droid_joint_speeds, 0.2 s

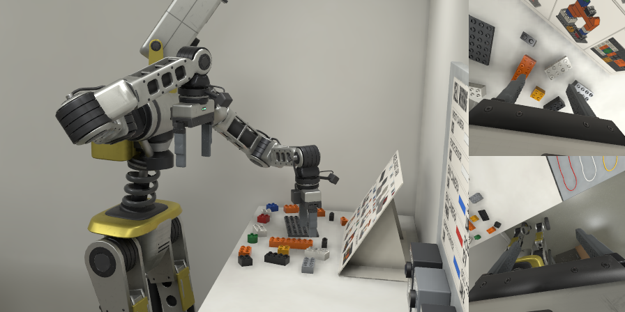R joints 113 68 -78 134 -59 107 -109, 270 -240 370, 0 0 -100, 0 -100 0, 110. L joints 31 45 -43 112 -129 101 -100, 390 236 82, 3 4 -100, 56 -83 -1, 82. Torso joints 475. Base. Camera 934 -1533 687, -39 89 -21, 91 40 1

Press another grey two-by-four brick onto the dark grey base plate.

[0.01, -0.02, 0.01, -0.01, 0.02, 0.01, 0.01, 0.00, 0.67, -0.65, -0.65, -0.56, 0.13, 0.02, -0.71, 0.26, -0.006, 0.000, 0.000, 0.00]
